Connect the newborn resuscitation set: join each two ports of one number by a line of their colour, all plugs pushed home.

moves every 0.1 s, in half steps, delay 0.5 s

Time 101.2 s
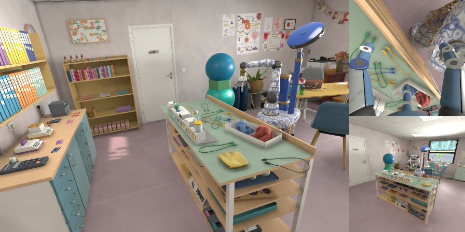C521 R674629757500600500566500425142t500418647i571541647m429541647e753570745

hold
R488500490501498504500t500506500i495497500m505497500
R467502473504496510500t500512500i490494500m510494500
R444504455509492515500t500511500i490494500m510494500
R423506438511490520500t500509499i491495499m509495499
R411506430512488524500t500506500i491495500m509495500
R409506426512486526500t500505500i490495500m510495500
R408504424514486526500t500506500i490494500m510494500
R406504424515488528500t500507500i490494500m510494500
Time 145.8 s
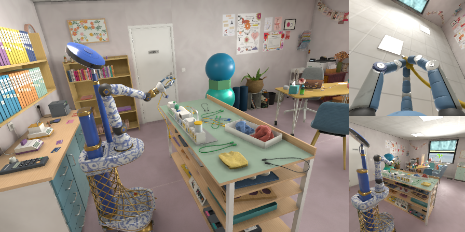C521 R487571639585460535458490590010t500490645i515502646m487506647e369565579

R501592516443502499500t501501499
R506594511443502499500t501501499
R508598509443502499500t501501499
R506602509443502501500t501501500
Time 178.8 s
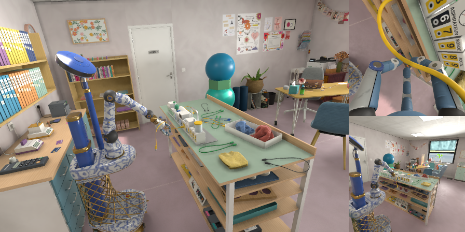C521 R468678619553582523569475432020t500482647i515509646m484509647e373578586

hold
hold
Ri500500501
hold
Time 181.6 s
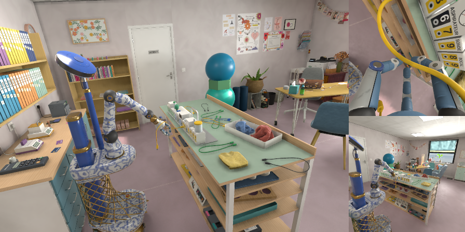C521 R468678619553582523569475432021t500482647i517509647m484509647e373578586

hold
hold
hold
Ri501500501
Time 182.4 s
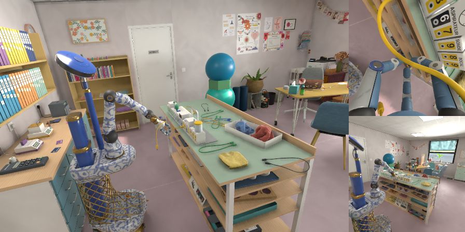C521 R468678619553582523569475432020t500482647i515509646m484509647e373578586

Ri499499500
hold
hold
R498516502495500509500
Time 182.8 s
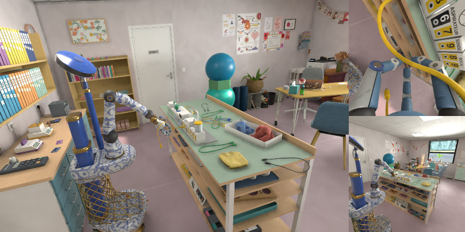C521 R468678619553582523569475432021t500482647i517509647m484509647e373578586

R495534505491500520500
R495552507489500530500i500500499
R493562505486500537500
R493568505482500539500
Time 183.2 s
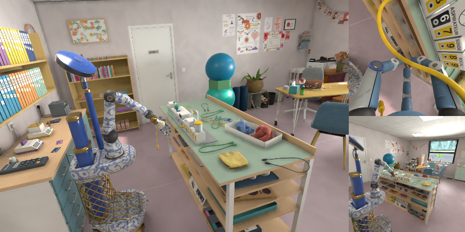C521 R468678619553582523569475432020t500482647i516509647m484509647e373578586

R491568508482500539500
R491568508484500537500
R491568508486500537500
R489570508487500531500i501500501
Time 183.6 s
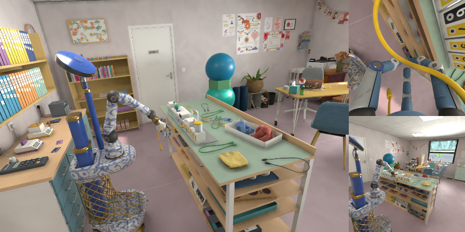C521 R467685620541589518572481433020t500482647i515509647m484509647e381580586

R487572508489500522500
R484572511494500513500
R484572511
R481572509i499500500e530532511
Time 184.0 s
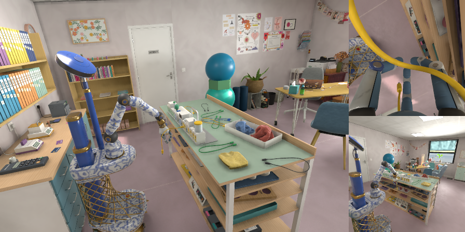C521 R464700621513599507576495435020t500482647i516509646m484509647e399588588

R481568509500500500500
R485558507
R487546506
R492526503
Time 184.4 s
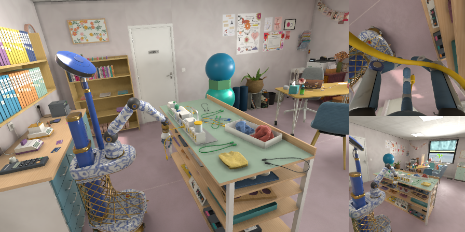C521 R462714623495600500576504435021t500482647i517509647m484509647e413599593

hold
hold
hold
hold
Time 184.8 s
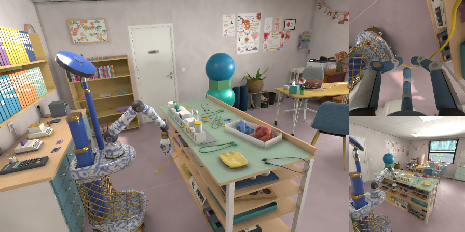C521 R458730625493600499576504435020t500482647i516509647m484509647e419606596

hold
hold
hold
hold
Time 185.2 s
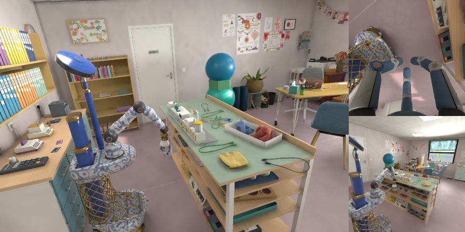C521 R456735625494600499576504435020t500482647i516509647m484509647e421607597

hold
hold
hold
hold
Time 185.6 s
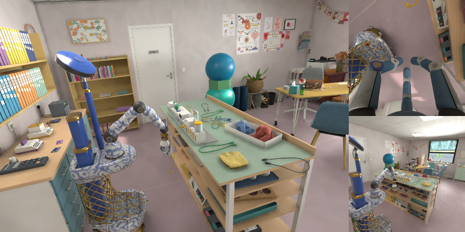C521 R456735625494600499576504435020t500482647i516509647m484509647e420607597

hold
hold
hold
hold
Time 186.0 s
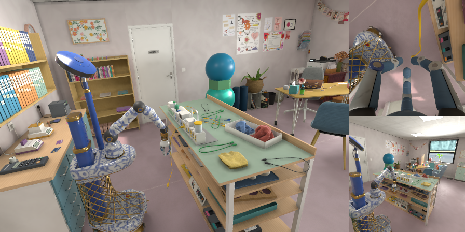C521 R456735625494600499576504435020t500482647i516509647m484509647e420607597

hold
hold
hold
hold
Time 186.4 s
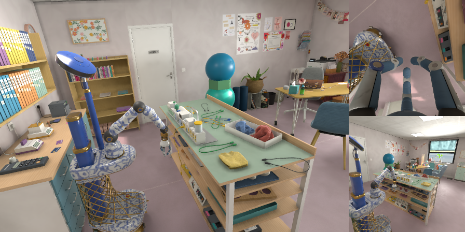C521 R456735625494600499576504435020t500482647i516509647m484509647e420607597

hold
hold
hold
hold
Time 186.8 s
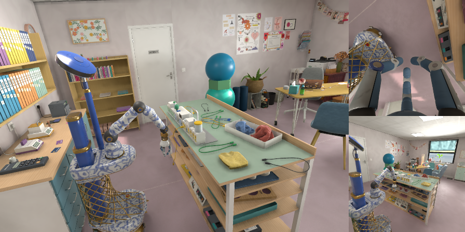C521 R456735625494600499576504435020t500482647i516509647m484509647e420607597

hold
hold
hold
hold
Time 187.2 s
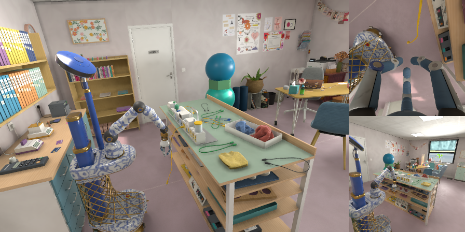C521 R456735625494600499576504435020t500482647i516509647m484509647e420607597

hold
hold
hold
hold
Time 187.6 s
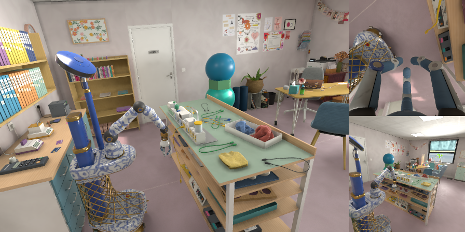C521 R456735625494600499576504435020t500482647i516509647m484509647e420607597

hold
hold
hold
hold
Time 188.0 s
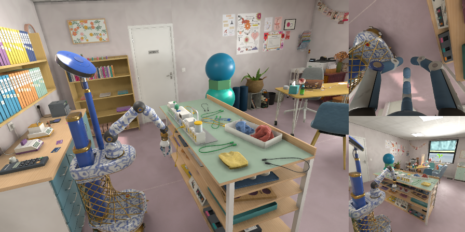C521 R456735625494600499576504435020t500482647i516509647m484509647e420607597

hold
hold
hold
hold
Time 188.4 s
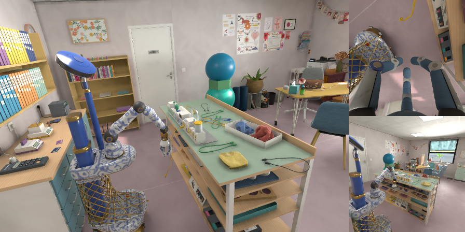C521 R456735625494600499576504435020t500482647i516509647m484509647e420607597

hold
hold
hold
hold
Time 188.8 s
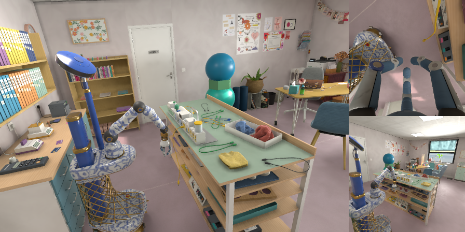C521 R456735625494600499576504435020t500482647i516509647m484509647e420607597

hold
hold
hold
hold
